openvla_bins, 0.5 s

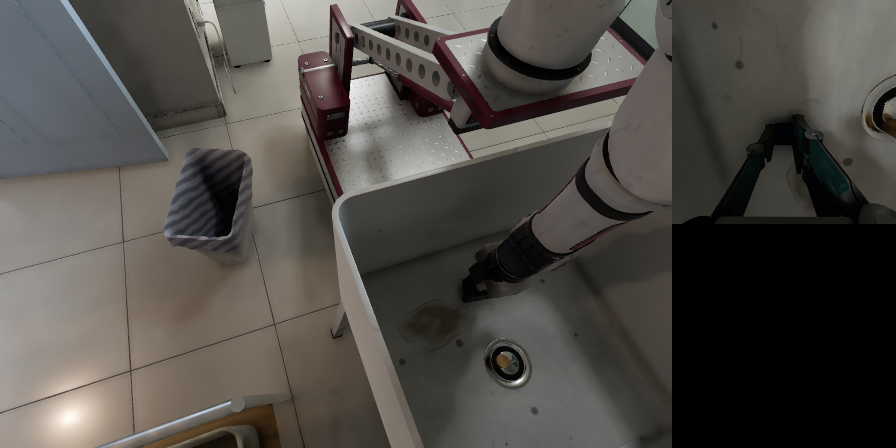R 277 130 675, -3 44 90, 18 89 -43, 21. Camera 1228, 3 -44 -90

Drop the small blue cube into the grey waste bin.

129 116 104 128 128 128 0
